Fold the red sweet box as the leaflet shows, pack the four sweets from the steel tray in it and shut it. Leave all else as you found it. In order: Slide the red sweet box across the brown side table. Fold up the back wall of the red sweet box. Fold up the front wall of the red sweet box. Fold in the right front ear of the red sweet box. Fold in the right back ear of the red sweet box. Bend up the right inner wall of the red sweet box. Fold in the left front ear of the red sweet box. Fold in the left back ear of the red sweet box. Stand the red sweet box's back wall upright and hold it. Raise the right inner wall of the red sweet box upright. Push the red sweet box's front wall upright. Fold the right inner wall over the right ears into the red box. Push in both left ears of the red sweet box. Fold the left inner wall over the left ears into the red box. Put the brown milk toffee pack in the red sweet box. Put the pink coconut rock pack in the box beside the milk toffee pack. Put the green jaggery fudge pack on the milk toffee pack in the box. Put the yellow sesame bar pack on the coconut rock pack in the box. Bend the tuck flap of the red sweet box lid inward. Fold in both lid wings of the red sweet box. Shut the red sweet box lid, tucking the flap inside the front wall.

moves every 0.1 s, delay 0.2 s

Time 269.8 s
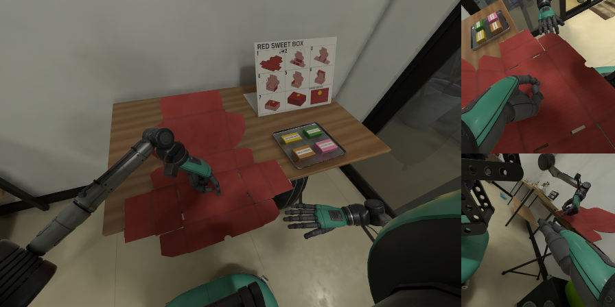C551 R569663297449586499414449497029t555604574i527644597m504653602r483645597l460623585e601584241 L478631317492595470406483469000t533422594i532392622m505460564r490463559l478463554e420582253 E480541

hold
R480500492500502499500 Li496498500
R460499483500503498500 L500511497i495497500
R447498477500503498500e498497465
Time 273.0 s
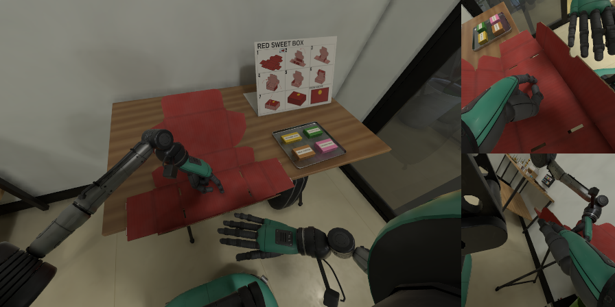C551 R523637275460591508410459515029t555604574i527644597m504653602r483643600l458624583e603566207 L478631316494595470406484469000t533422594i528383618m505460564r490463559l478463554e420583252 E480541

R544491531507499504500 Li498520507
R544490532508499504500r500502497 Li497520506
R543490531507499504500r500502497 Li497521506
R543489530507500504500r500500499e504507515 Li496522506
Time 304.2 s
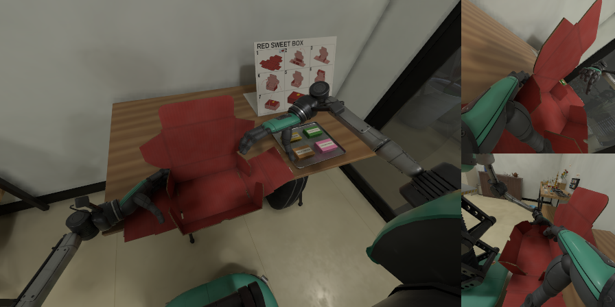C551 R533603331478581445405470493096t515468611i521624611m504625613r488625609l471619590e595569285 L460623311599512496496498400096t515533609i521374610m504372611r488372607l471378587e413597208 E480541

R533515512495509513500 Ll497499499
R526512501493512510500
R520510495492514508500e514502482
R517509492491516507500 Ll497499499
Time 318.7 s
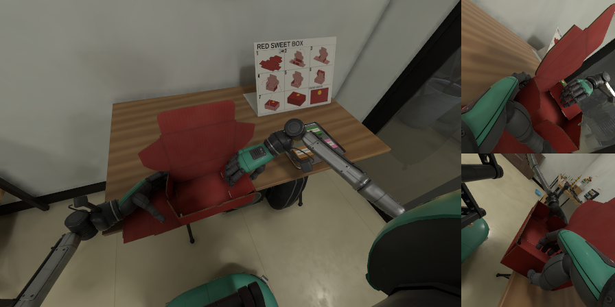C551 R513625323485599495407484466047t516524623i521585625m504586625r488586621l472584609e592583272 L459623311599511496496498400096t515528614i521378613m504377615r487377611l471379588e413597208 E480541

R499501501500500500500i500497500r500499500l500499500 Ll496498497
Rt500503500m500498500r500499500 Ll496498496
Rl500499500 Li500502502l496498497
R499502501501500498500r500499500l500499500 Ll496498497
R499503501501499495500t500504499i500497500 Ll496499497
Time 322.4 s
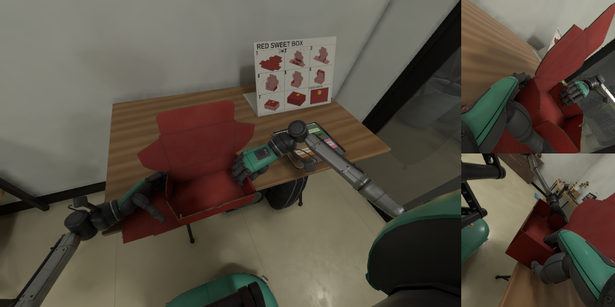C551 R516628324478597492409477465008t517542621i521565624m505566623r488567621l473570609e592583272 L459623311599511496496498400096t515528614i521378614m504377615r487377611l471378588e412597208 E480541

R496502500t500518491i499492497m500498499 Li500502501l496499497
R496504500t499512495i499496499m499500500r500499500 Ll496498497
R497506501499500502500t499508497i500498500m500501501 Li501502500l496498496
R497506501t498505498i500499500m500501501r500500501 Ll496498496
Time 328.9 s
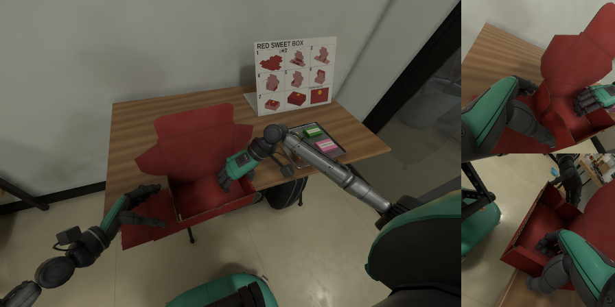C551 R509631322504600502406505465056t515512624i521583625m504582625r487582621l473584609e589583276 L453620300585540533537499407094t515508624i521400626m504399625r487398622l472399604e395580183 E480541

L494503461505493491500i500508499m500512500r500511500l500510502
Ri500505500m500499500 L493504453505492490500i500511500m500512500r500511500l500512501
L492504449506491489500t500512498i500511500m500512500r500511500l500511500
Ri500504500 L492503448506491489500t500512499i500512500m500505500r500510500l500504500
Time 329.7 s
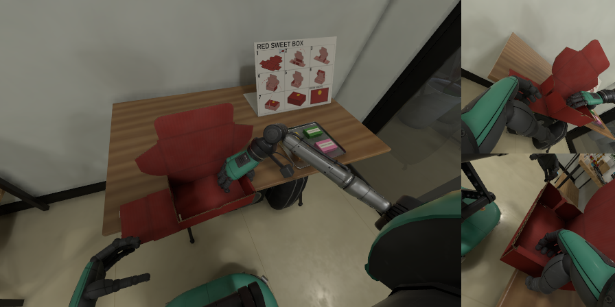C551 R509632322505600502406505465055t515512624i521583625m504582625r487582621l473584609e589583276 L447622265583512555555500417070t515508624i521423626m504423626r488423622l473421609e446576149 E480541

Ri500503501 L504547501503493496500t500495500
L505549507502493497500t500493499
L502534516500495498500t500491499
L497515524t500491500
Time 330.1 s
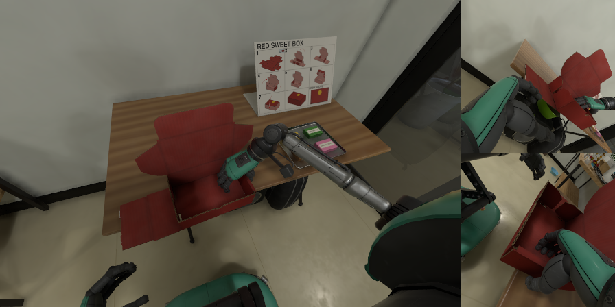C551 R509632322505600502406505465055t515512624i521582625m504581625r487582621l473584609e589583276 L447636260576502565565499424064t515503625i521425626m504424625r488424622l473422609e456583156 E480541

L493502529t500490500
L493499528t500488500
L496491520501499507500t500496500i500501500m500501500
L499483511503497514500t501483498i500509498m500505499e507497497
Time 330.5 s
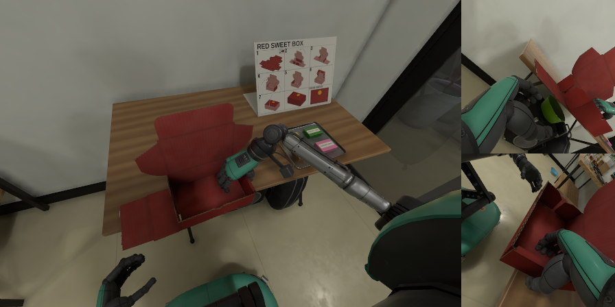C551 R509632322504600502406505465055t515512624i521582626m504581626r487582621l473584609e589583276 L446642269574501567567498426051t515491625i521425626m504424625r488424622l473422609e454590163 E480541

L500477506505496518500t500498500i500499500m500500499e513492492
Rm500500499 L500476505505496518500t500493500i500501500m500501500
Ri500503500 L501477506506497518500t499503501i500494501m500497501
L502479506508498518500t500501500i500496500e509497499
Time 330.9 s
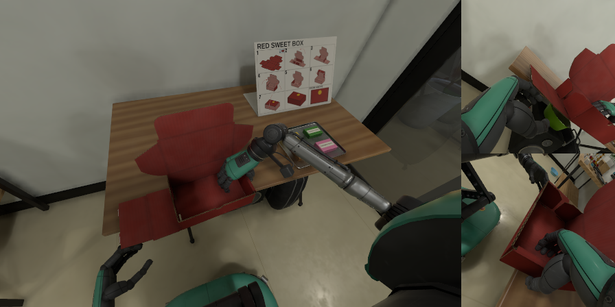C551 R509632322504600502406505465055t515512624i521582626m504581626r487582621l473584609e589583276 L445635274570512570568515429037t515480624i521428625m504427625r488424622l473422609e458587161 E480541

Rm500501500 L504481507510501517500i500495500m500499500e504501502
L505483508511503516500e501503505
L505483509511503515500e496505505
L506484509511503515500e491505503
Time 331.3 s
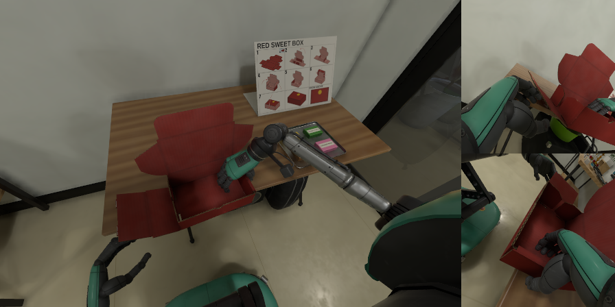C551 R509631322504600502406505466055t515512624i521582625m504581625r487582621l473584609e589583276 L446627276566520573563539433042t515481624i521425625m504425626r488424622l473422609e461587162 E480541

Ri499502500 L508486509511503516500i501498501e494506505
L509488509512502516500e501506508
L511489510512501516500e500505508
L511490509512501516500i501499500e495505506
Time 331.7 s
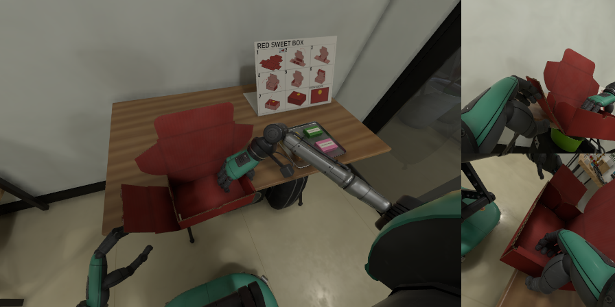C551 R509631322505600502406505466055t515512624i521582625m504582625r487582621l473584609e589583276 L449621279564523574549562438042t515482624i521424626m504425625r488424622l473422609e459589164 E480541

L511490510511501516500i501500500e495505506
Ri500501501 L511491509511501516500e494506506
Rm500500501 L513491511510502516500e487505504
L513493512508504517500i500500499e478505503
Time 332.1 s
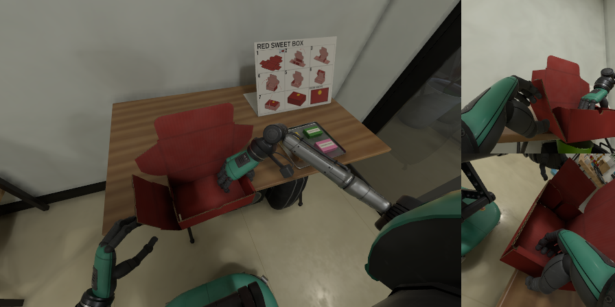C551 R509632322505600502406505465055t515512624i521582625m504582625r487582621l473584609e589583276 L453617283559525577532580450042t515482624i522424626m504425625r488424622l473422609e458591166 E480541

L515494512506505518500e474505502
L516494513505506519500e473505503
L516494513503507518500e472504504
Rm500502500 L515494513500509516500i501495502e470503506
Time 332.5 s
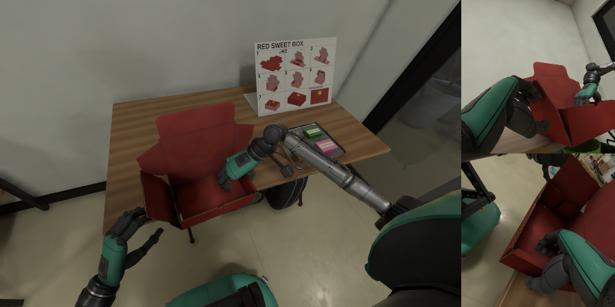C551 R510631322504600502406505466053t515512624i521580625m504580625r487582621l473584609e589583276 L458614287556530577509591459040t515482624i520428624m504425625r488424622l473422609e449593167 E480541

Rt501502501i499505501 L514496513496511515500i501493502e463503508
Rm500502500 L512497513493512514500i502491502e455502511
L511497513492513514500i502489502e450499516
Rt501505501i499505501m500502500 L512497514491513514500i502488502
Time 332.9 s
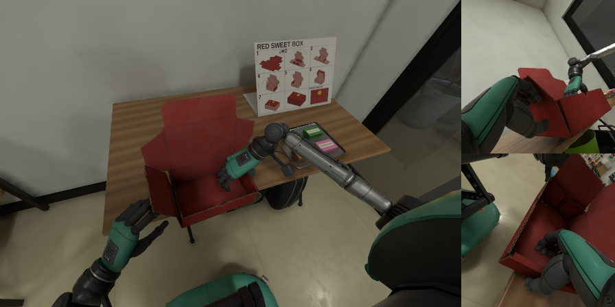C551 R510630323503600501406503466057t515509624i521580625m504581625r487582621l473584609e589583277 L462613291557543570484590459039t515482624i520431625m504426625r488424622l473422609e434594170 E480541

Ri499505501 L512499513491512515500i502487502
Rt500503500i500506500m499500500 L506503510490511515500
Rm500499500 L504504508490510515500i501495500
L503504508490510515500i501499499
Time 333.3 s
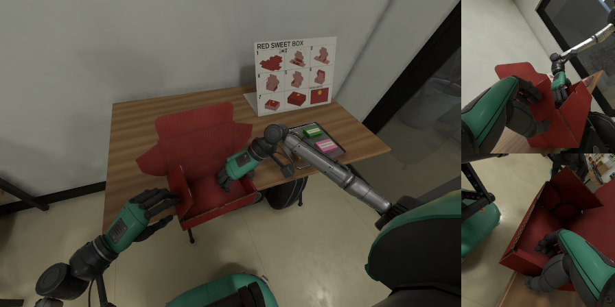C551 R510632322504600501406504465055t516512625i521581626m504583625r487582621l473584609e589583276 L465613295557561554460579454044t515482624i522420626m504425625r488424622l473422609e414592179 E480541

L503504508491510515500i500501499
Ri500506500m500499500 L503505509491510515500i500503499
L503509510492511514500i499505500
L502512511493512514500i499505500
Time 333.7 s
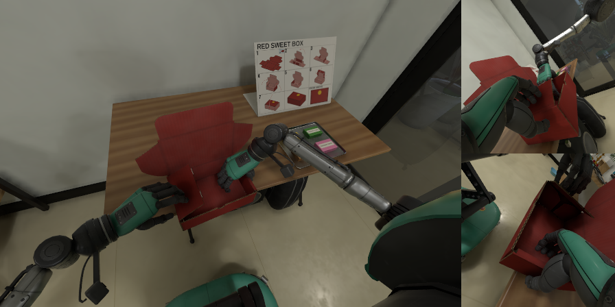C551 R510632322504600502406505466054t515513625i521581626m504583625r487582621l473584609e589583276 L466615297549578538438562452044t515482624i522419626m504426625r488424622l473422609e399587192 E480541

L501516511494512513500m499499501
Rt499500499m500499500 L500518510494512512500
L500516508492509513500
L501512506490506515500
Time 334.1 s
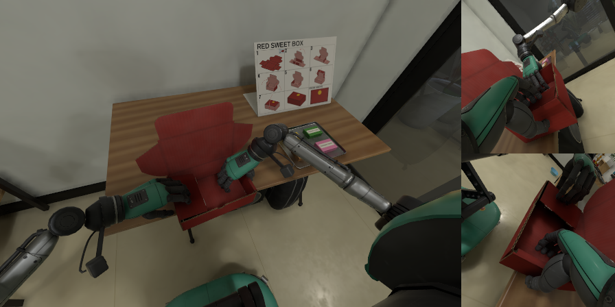C551 R510632322504600502406505466054t515513625i521581625m504582625r487582621l473584609e589583276 L466620300538590523421544458043t515482624i521424626m504423625r488424622l473422609e397587206 E480541

Ri500506500 L501509505489503516500i499502500
Rm500499500 L501507504489502516500m500502500
L501505503493501511500i499503500m501502500
hold
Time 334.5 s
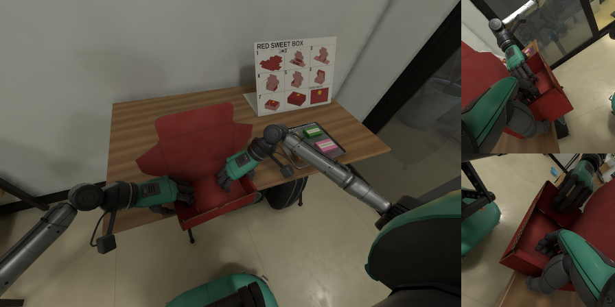C551 R509632322505600502406505466054t515512624i521581625m504582625r487582621l473584609e589583276 L466625302520598508411521460043t515482624i521423626m503423626r488424622l473422609e398586218 E480541

Rt500500501 Lm501502500
Ri500507501m500498501 Li500502499
hold
Li501502499
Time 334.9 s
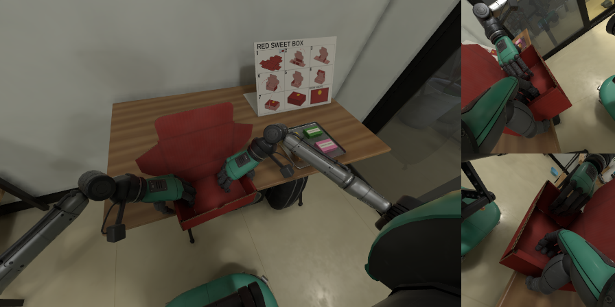C551 R509632322505600502406505466055t515512624i521581625m504582625r487582621l473584609e589583276 L466626302513599504409514460042t515482624i520425626m504424626r488424622l473422609e398586220 E480541

Rt501501500 L499501501499500501500t500495500i501500500m500501500r500506500l500504500
L499501501498500504500
Rm500498500 L500502501498500506500i500499501r500506500
L500502500498500506500t500496500r500500499l500504500
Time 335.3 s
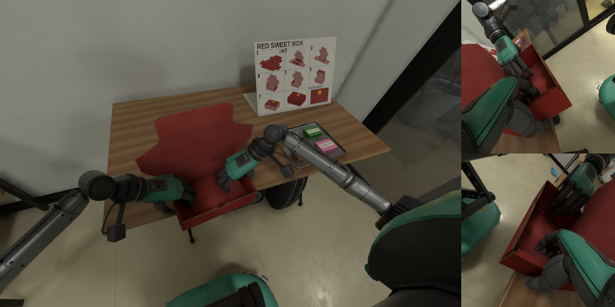C551 R509632322504600502406505465055t515512625i521581626m504582626r487582621l473584609e589583276 L466626302511599502409511460039t515479624i521425625m504425626r487427622l473424609e398586221 E480541

L500502500497500506500t500496500
Ri500508500 L500503500497500506500t500496500l500504500
L501503501497500506500t500496500l500504500
L500503501497499506500t500496500l500505500
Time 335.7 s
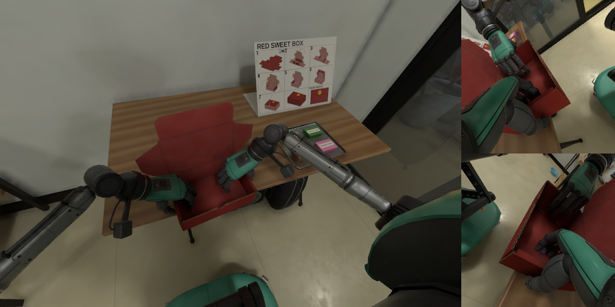C551 R510632322504600502406505465054t515512625i521581626m504581626r487582621l473584609e589583276 L466627302503600499408502460035t515474624i521424626m504425626r487427621l473428609e399586224 E480541

L500503500497500506500t500496500l500505500
L500503500497500506500t500496500l500505500
Rt499500500m499500500 L501503501497500506500l500505500
Ri501508499m499500499 L501503501497500506500t500497499i500504499m500502499l500495500
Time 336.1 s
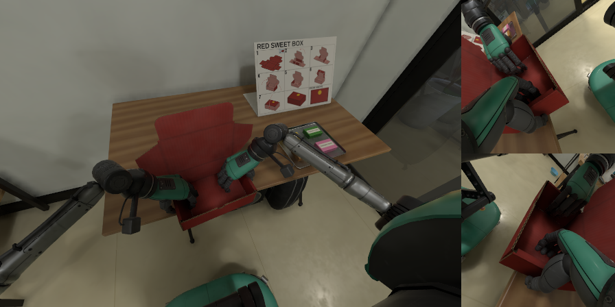C551 R510632322504600502406505465054t515512625i521581626m504581626r487582621l473584609e589583276 L466628302494600496409493460031t515470625i521424626m504425626r487427621l473434610e400585228 E480541

L500502501498500505500t501482493i499512497m500507498r500502500
L500502500t503468486i499519495m500510497r500504499
Lt504464482i499520495m500511497r500505499
Ri500508501m500500501 Ll500501500
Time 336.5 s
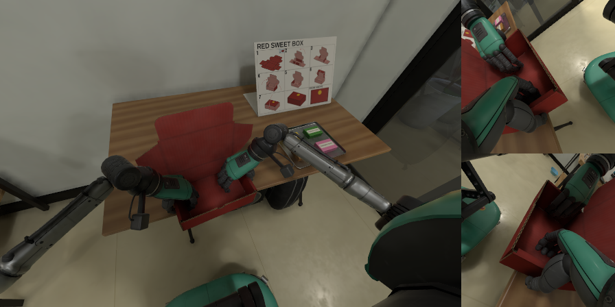C551 R510632322505600502406505466055t515512625i521582624m503581624r487582621l473584609e589583276 L466629302487599493410486460024t515467623i521428625m504428625r487428621l473429610e401585230 E480541

Rm501501501 Lm500509498r500503500
Rt500500499i500508501 L503499502500500500500i500515496r500503500
Ll500502499
Lt504470485i500513496m500505499r500503500
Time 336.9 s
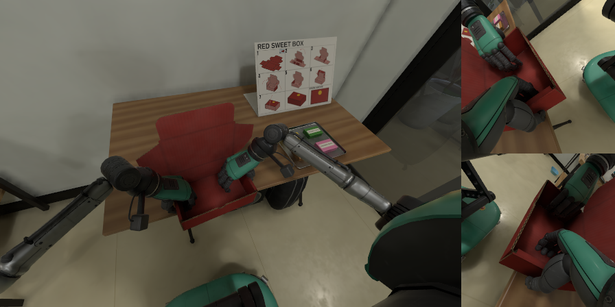C551 R510632322505600502406505466055t515511624i521581625m504581625r487582621l473584609e589583276 L465629302487599492410485460010t515460621i520436624m504435623r487433621l473430610e401585230 E480541

L504498501502500495500i500513496m500505499r500503500l499502500
Rt501503501 L502497500505500488500m500505499
Rt501504501i500504501m500502501 L499497499507500484500t504472485i499514495m500506498r500503500l500501500
Rt501505501i499502501 L498497499507500482500i499515495r500503500l500502500
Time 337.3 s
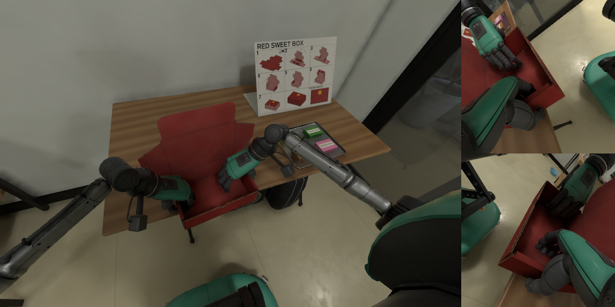C551 R510632322504600502406504466060t514509623i521586625m504581625r487582621l473584609e589583276 L465629301493600495409491459004t516457621i521438624m504437623r487436621l472432609e400585227 E480541

Rt501507500i499499500m500499500r500496500l500496500 L498497499507500482500t504473486i499516494m500508497l500502500
Rt501510500i499495500m500498500 L497496500508500482500r501504499
L498496500507500486500i499517493m501509496r501505498l500502500
L499496501t504475487i499518493l500502500
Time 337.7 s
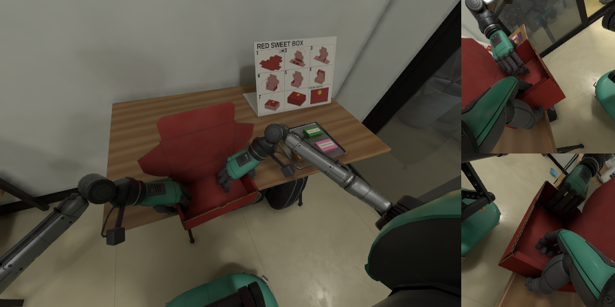C551 R510632322504600501406504465059t514510624i521587625m504582625r487580621l473581609e589583276 L464629301516599504410516460003t516455621i521437625m504436624r487436621l472434609e397586217 E480541

Rt501510500i500494500m500498500
Rt501511500i499493500m500498500
Rt501512499i499492500m500497499
Rt502513499 Lt503478489i500514495m500507496r500504499l500502500
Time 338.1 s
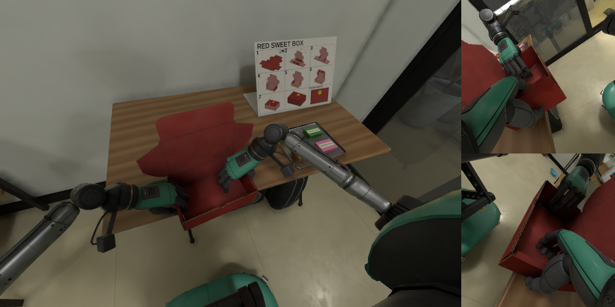C551 R510632322504600501406504465057t514512624i521588625m504581625r487579621l473580609e589583276 L464629301521598506410522461003t516456622i520437624m505437624r488437621l472435609e397586215 E480541

Rt501510499i500493500m500499500 L501498502501499498500t501483492i500510496m500506497r500503499
Rt501506500i500496500m500501500 L501501502t501487495i500508498m500504498r500502499
Rt501504500i500497500 L500503501501499498500t500491497i500506498
Rt501503500i500498500m500502500 L500505501t500493497i500505498m500503498r500501500
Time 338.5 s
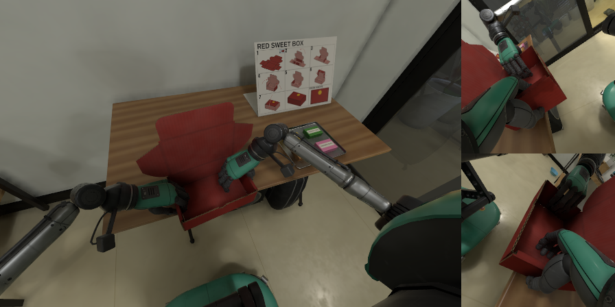C551 R510632322504600502406505466054t514513624i520585625m504578625r487579621l473580609e589583276 L464629301522597507411523461004t516456622i521438624m505438624r488437621l472435609e397586215 E480541

Rt501502500i501499500 L499507501t500494498i500504498m500502498l501501500
Rt501502500 L499509501501499498500t500495499i500503499
Rt501501500 L498510500t499495499i500502499m500502499
L498510500i500502500m500501500l500501500
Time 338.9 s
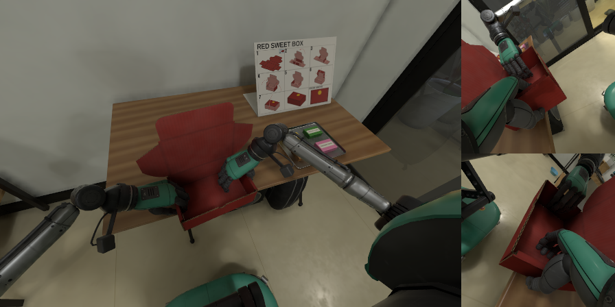C551 R510632323505600502406505466056t514512624i520585625m504580625r487579621l473580609e588583276 L464630301523597508411524462006t516458622i521437624m505438623r488438621l473435609e397586214 E480541

Li500501500l500501500
Ri501500501 L498509500l500501500
hold
Lt500495498
Rt501501500m500501500
R501502499t501500500i501501500m500502500r500501500l500501500 L499505500i500501500
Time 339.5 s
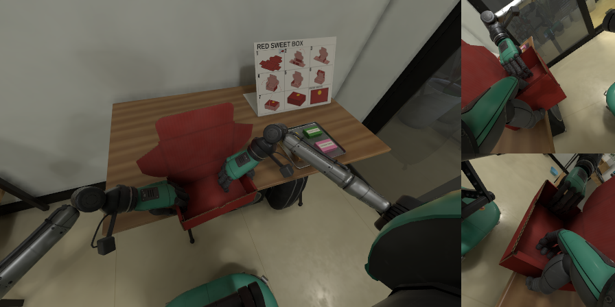C551 R509632323504600502406505466056t514511624i520585625m504580625r487579621l473580609e588583276 L463630301523597510411525462007t516459623i521437624m505437623r488438621l473433609e397587214 E480541

R501496498t501496500i500503500m500506500r500506501l500507500 L500501500497499500500
R502483498501499500500t501492500i501505500m500509500r500512500l500509500 L500499500
R503468497502497504500t501492500i500505500m500509500r500512500l500509499 Lt499494498m500502499
R505457496502496508500t500494500i500504500
R507454494502496510500l500504499 L501500499500500499500i500503499l500501500
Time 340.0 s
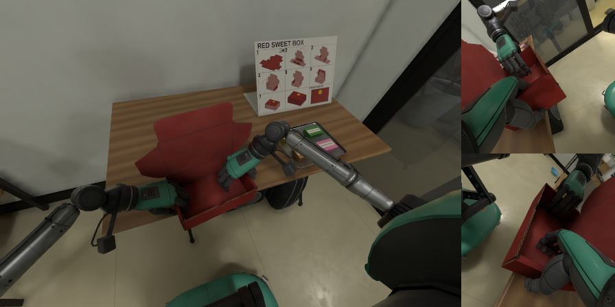C551 R510625321503600503407504464069t515505624i521589625m504589625r487589622l473590609e591581276 L464630301522597508411524461007t516458623i521436625m505437623r488438621l473435609e397586214 E480541

R503464498499500510500 L498500507500501499500
R495479505496508509500 L494500520500502499500
R492491511495514509500 L491500531500502500500
R494496512497516509500 L491500534500502500500i499502500l500501500
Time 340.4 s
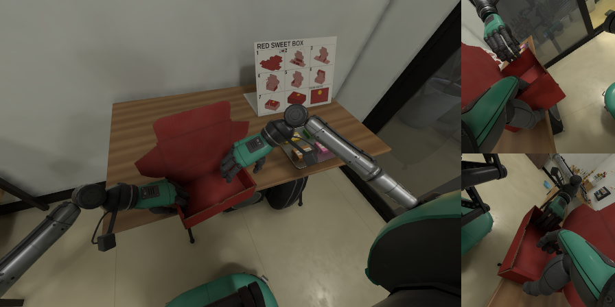C551 R510611321490599502407491466074t515502624i521591625m504591625r487592621l473592608e595578275 L463630304523597507411524462006t516458623i522437625m504438623r488438621l473435609e398587217 E480541

R498499511501517508500 L491500533500502500500
R500500511504518507500 L490500532500502500500
R502500511505518506500 L490500532501502500500i500503499l500501500
R502501512505518506500 L490500533501503500500
